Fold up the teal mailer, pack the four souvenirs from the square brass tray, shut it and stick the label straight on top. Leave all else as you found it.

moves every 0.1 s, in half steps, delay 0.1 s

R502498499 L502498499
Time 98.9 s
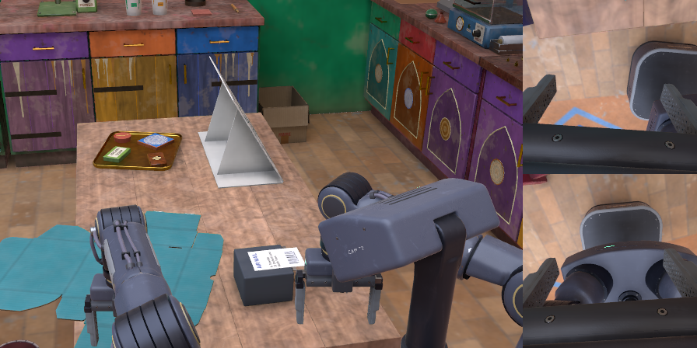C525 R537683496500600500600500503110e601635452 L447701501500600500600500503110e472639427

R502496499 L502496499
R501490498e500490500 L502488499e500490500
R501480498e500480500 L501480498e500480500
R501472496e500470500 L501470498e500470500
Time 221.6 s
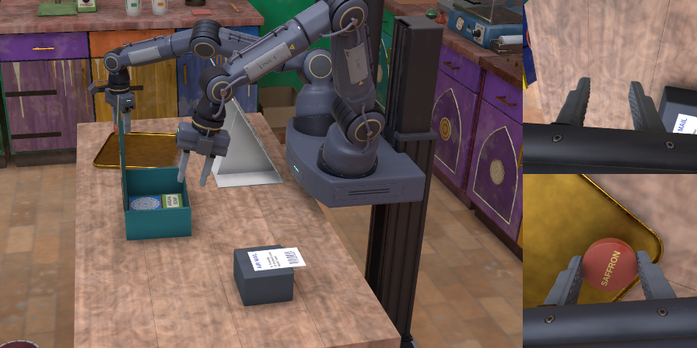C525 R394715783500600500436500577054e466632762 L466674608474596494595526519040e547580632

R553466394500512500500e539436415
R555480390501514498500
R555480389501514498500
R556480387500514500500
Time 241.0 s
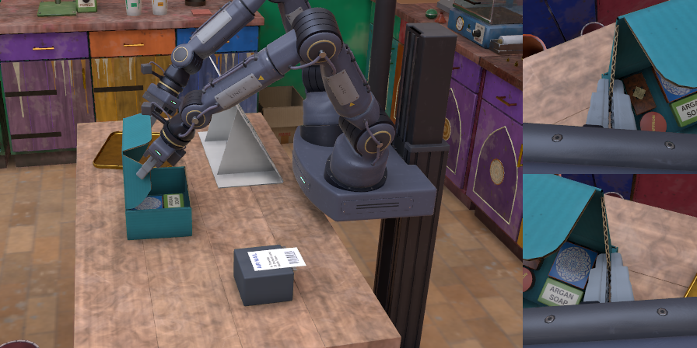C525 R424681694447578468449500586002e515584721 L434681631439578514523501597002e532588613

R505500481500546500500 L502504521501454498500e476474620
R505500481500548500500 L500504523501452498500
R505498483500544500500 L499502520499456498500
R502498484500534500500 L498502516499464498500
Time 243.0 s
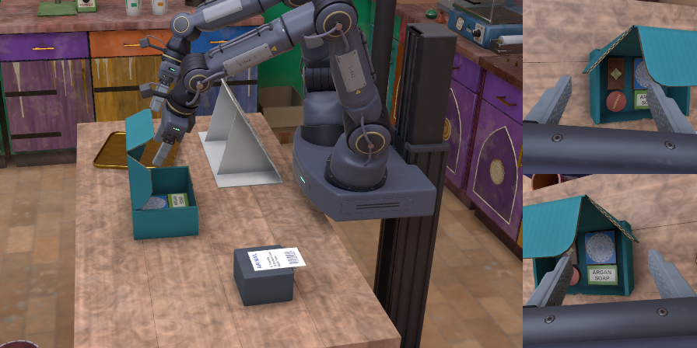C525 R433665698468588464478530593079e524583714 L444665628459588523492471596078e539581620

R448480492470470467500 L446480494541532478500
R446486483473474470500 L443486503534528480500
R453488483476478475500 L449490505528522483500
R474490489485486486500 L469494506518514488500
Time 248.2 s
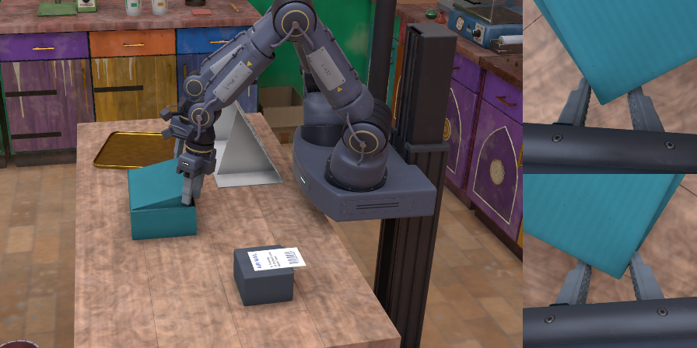C525 R452704692482598492425491566039e524598693 L462704642486599494547512588038e521586638

R503502511511430505500 L514496485462570457500e464524540
R503500513507452504500 L509494490477546469500
R502498517 L502496499491518487500
R500498525 L502498501499504498500
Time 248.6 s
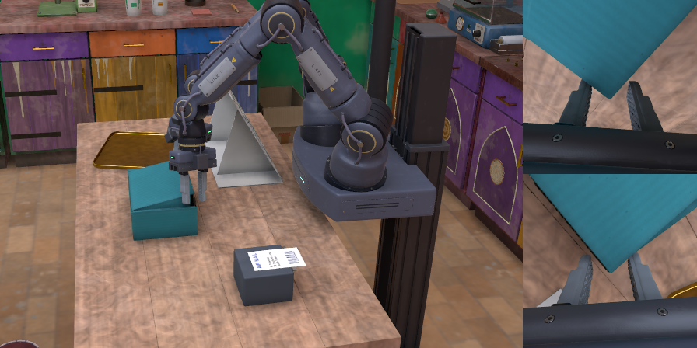C525 R452705695481598492407485533037e521594700 L464704639503597474578514561036e516590646

R495498532
R496500524
hold
hold
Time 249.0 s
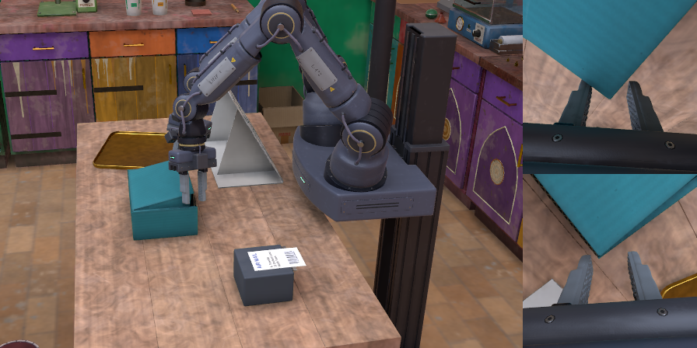C525 R451705700481598491406485532036e519592703 L464703639504596474580513559036e515590646

hold
hold
hold
L504498501
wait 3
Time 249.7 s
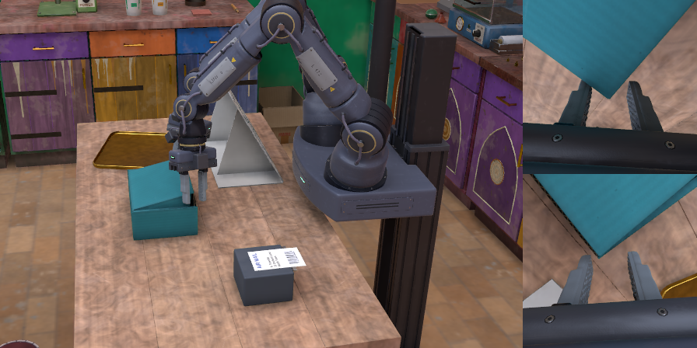C525 R451705700481598491406485532036e518592703 L464703639504596474580513559036e516590646

R502476501e513496497
R502452501e525486500
R503442497e531482502
R501448488499502498500e525490499
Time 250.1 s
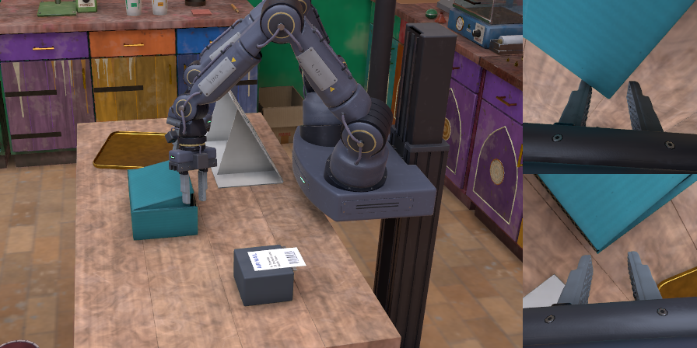C525 R451698699481598491406485532036e522591703 L464703639503596474580513559036e516590646

R490466454495520488500
R480490422489538480500
R483520427491536481500
R493538450493526488500 L502500499
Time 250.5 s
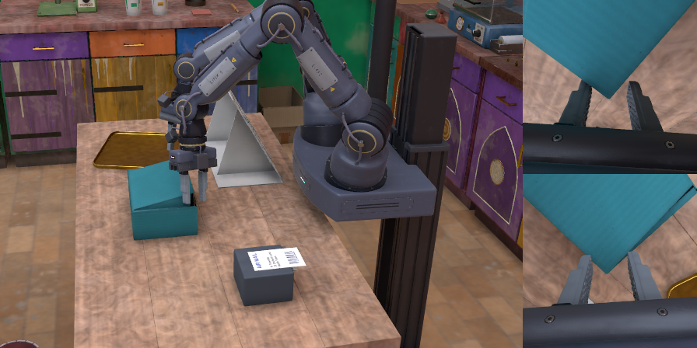C525 R449693690487599490411493545036e523593699 L464703639503596474579513559036e515590646

R502546478495514495500 L506498487
R507546496e483524485 L509494473504500501500
R508540502 L511482459524500504500
R505530503 L514468450541500509500
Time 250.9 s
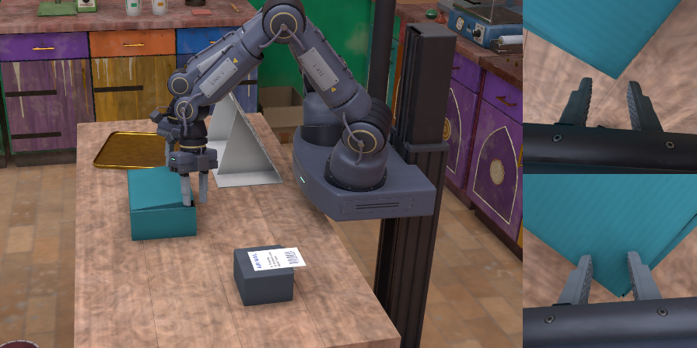C525 R449703684492599488417500556036e518600694 L465703636503597477580512559036e516589644

R504520501 L512462449545500510500
R502514501 L508468463539500510500
L505480483523500506500
R501504502
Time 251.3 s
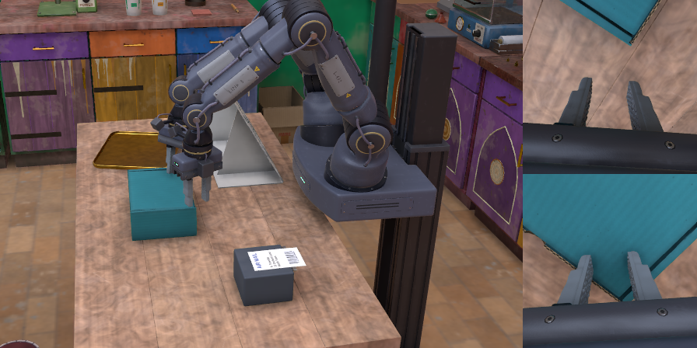C525 R449707684491599488417500555036e517602694 L467696626496600506579500561036e528586623

hold
L499500502500500500500
hold
L502498501
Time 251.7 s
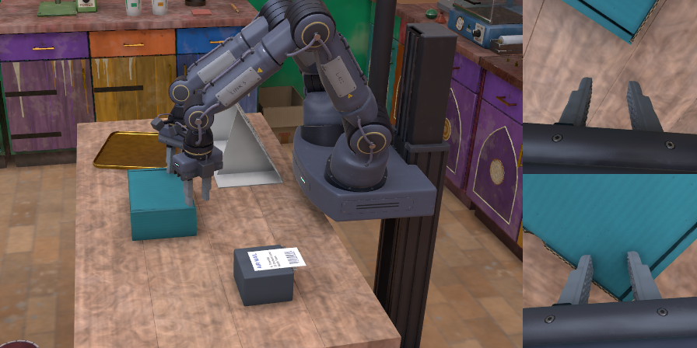C525 R449707684491599488417499555036e517602694 L467696626496600508579499561036e529586621

R501502502 L504498499502498501489
R501496502 L515498490511490499500
R501488502 L527498478521480498500
R502478501 L540496465532468496500
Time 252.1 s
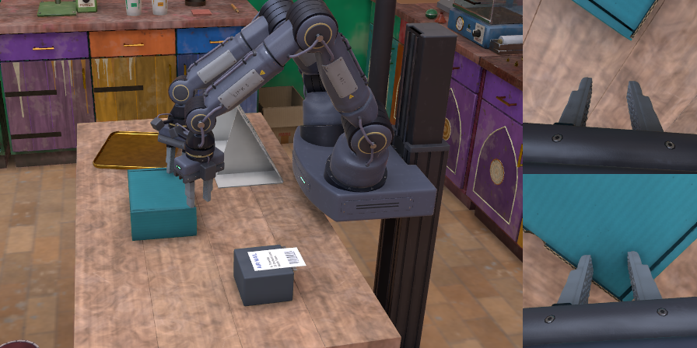C525 R449707684492599488417500555036e517602694 L469696624496599513576495565035e530586620

R502472501500502500500 L551496458538462496500
R498470501501508498500 L558496454543460495500
R494472500501514498500 L562496455545460496500
R490476499503520497500 L566496456542460497500
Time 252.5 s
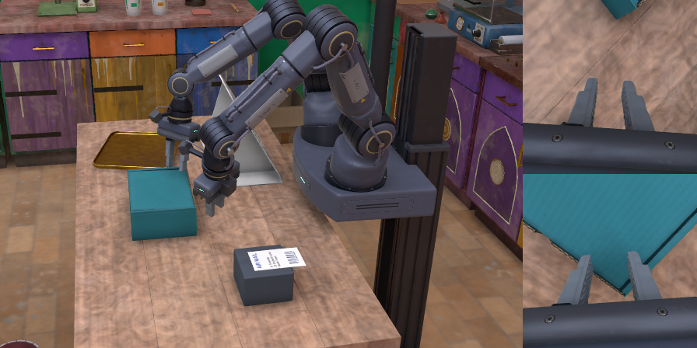C525 R448701684492599488419500559036e519600694 L480695614492592539555472578025e538588609

R488480499503524497500 L575498454542458497500
R490484499503524497500e500518484 L577498454543458495500
R488486499501526496500e498518485 L577496454545460496500
R488488497501526496500 L577496454545460496500
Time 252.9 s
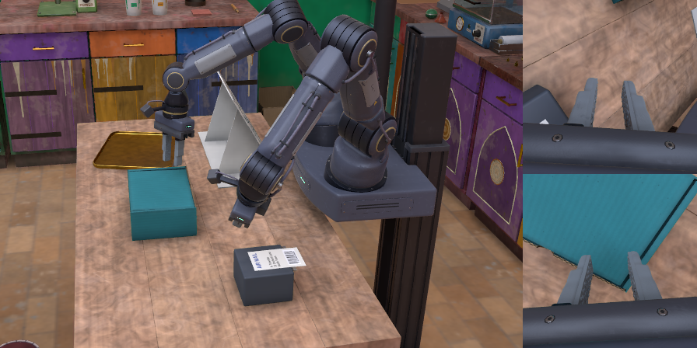C525 R446697683493599492430501572036e519602692 L495695604479576562529445578025e547590600

R488488499503526497500 L577496454543458495500
R488486499503526497500 L576498456543460495500
R488488499502524494500 L574498458542460497500
R488488499502524494500 L566498462542460497500
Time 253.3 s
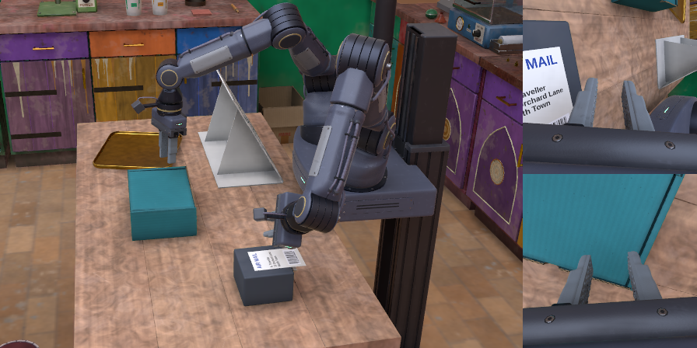C525 R443695682495600495445501584036e518605690 L511695594460554574506421561025e554596591

R487488501503526497500 L561498465543458495500
R490488499503526497500 L554498469543460495500
R488488499503526497500 L551500472543460495500
R488486499503526497500e488520492 L546500475542460497500
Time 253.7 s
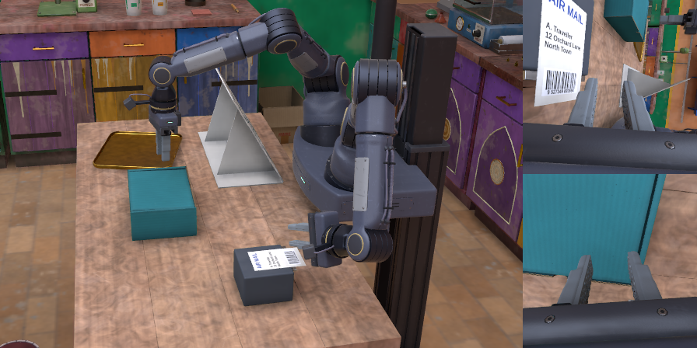C525 R440692681497600498463501593036e516608689 L524695586438533572488406532025e560605582

R490488499501524496500e488518492 L541500478540462496500
R492490500501520496500 L536500481536466497500
R492492500501516498500 L528500487528474497500
R496496501501510498500 L516500494515486498500
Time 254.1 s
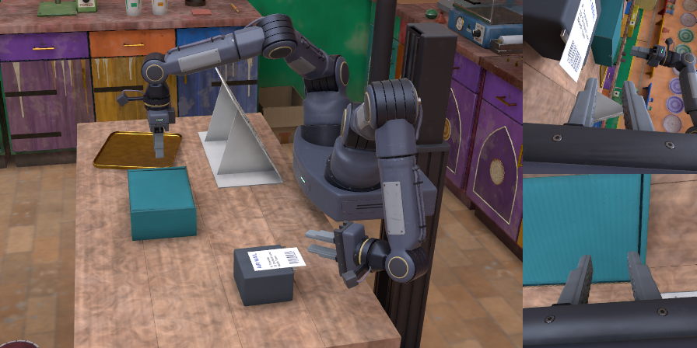C525 R438690681500600499477500597036e513611688 L531695581422517561481402504025e567613576

R499498502500504500500
hold
hold
L501498502
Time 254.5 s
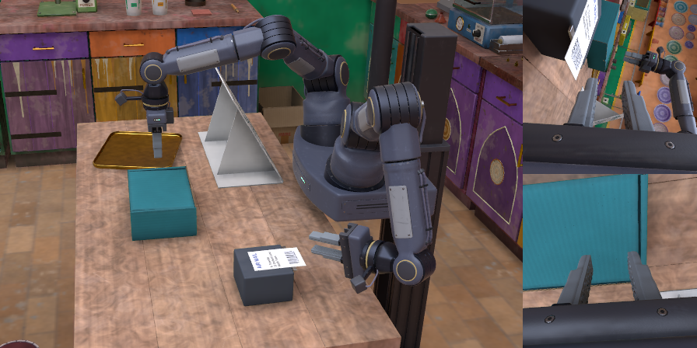C525 R437690681500600500481500598036e513612688 L533695580419514557481402496025e568615575

hold
R503496503
L501496504
hold
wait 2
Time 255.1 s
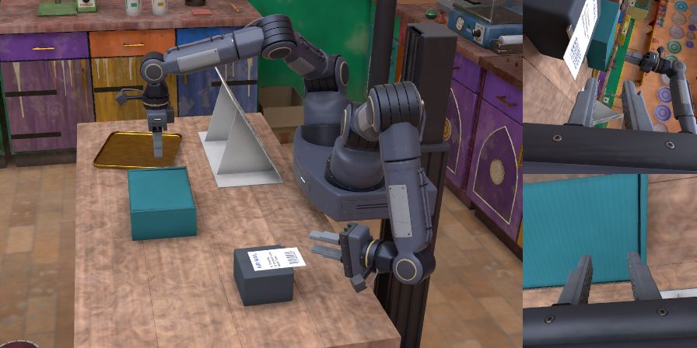C525 R437690681500600500481500598036e513611688 L533695581419514557481402496025e568615575

L501524502
L499548504
L494556509
L486550515
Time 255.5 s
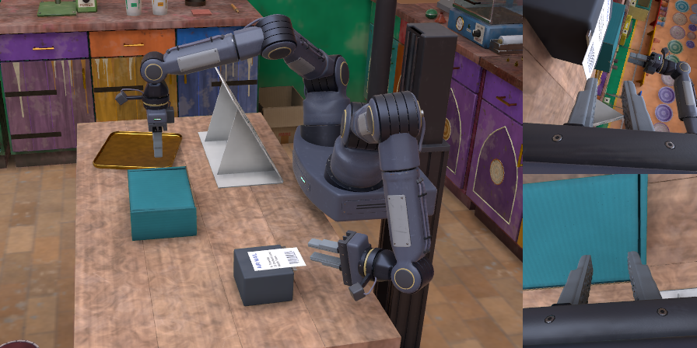C525 R437690681500600500481500598036e513611688 L533701581419514557481402496025e568619573

L478530519e482526491
L474512520
L478502519
R501498502 L483502516500500500475
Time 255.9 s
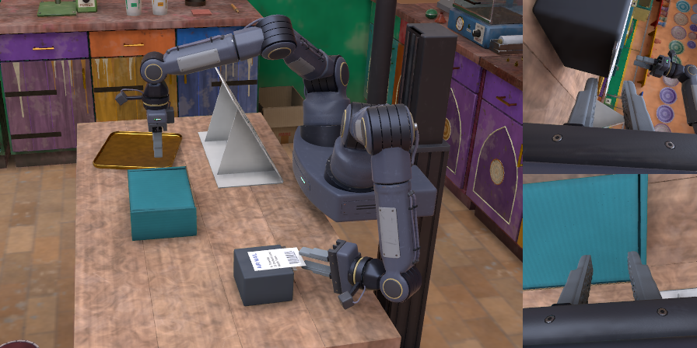C525 R437690681500600500481500598036e513611688 L528707584419513557481402496025e565624571

L491500510
hold
hold
hold
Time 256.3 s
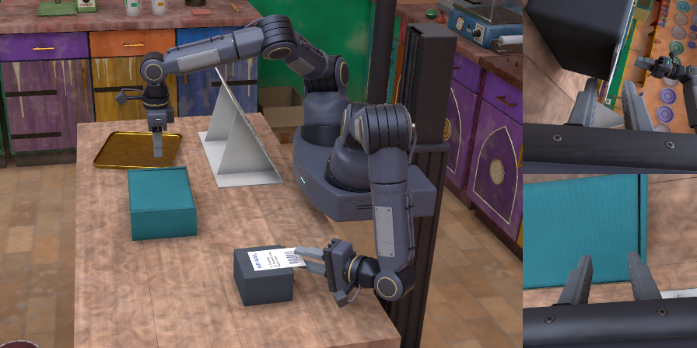C525 R437690681500600500481500598036e513611688 L526708586419513557481402496023e564624571

hold
hold
hold
L501504502
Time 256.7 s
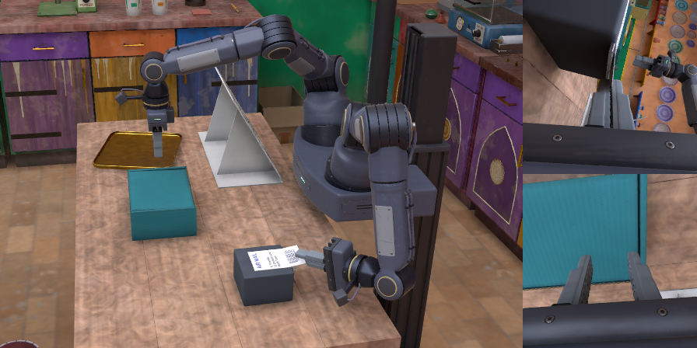C525 R437690681500600500481500598036e513611688 L526707586419512557482402496001e564624571

L501494502
L501478502
L501442502
L498412508
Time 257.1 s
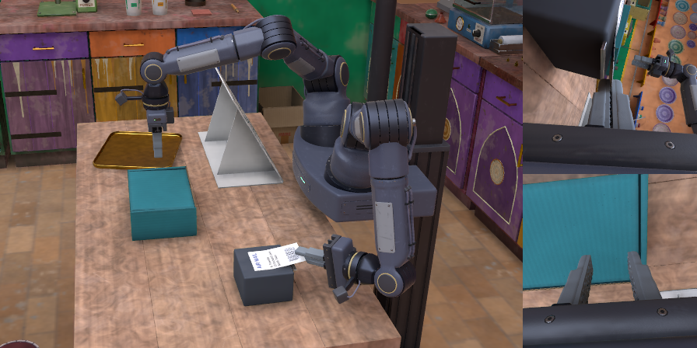C525 R437690680500600500481500598036e513612688 L526704586419513557481402496000e565622572

L477418531
L449440557
L430466576
L424486583500502500500
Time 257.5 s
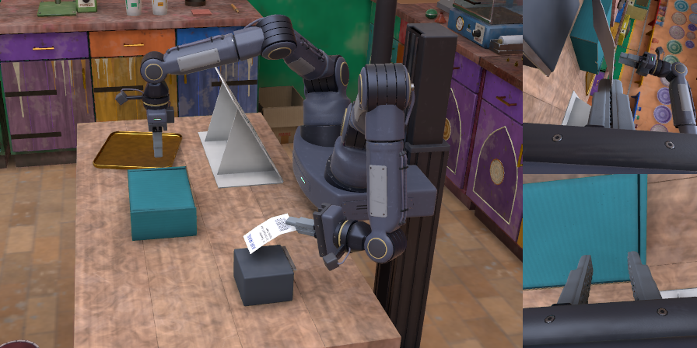C525 R437690681500600500481500598036e513611688 L518689594419514557481402496000e563607581

L423494585
L423496587
R501500502 L425496587
L425498587
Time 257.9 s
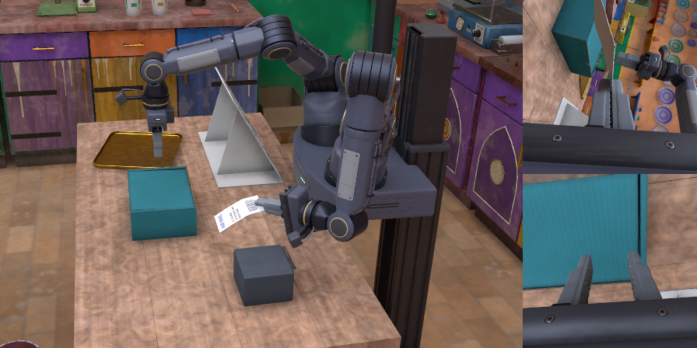C525 R437690681500600500481500598036e513612688 L501688612419514558481402496000e557602585

L422498591
L425498587
L424498589500502500500
L425500585
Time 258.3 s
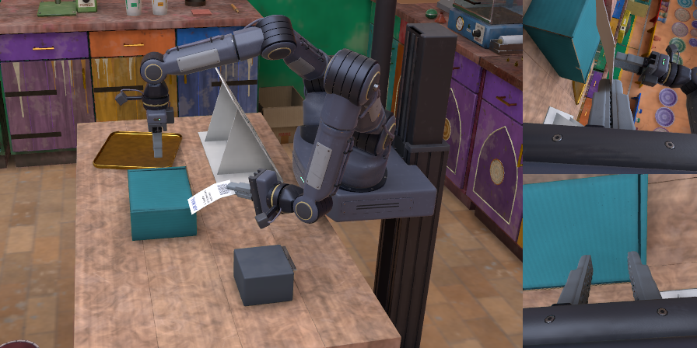C525 R437690681500600500481500598036e513612688 L486688629420513558481402496000e548603586

L420500588
L422500582
L417500583
L416502581
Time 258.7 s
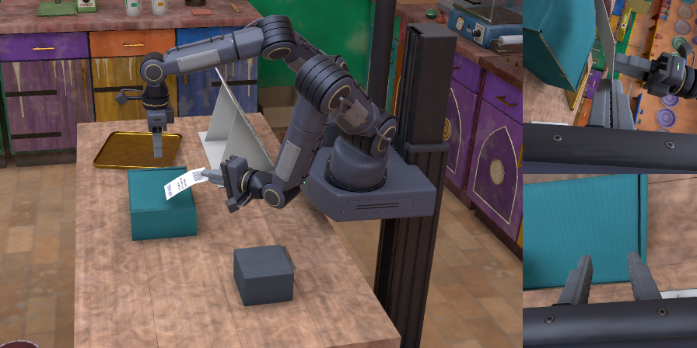C525 R437690681500600500481500598036e513612688 L470688647420514559480402496000e535608588

L416506579
L424510573500500500500
R499500502 L453522545
L481530516498500501500
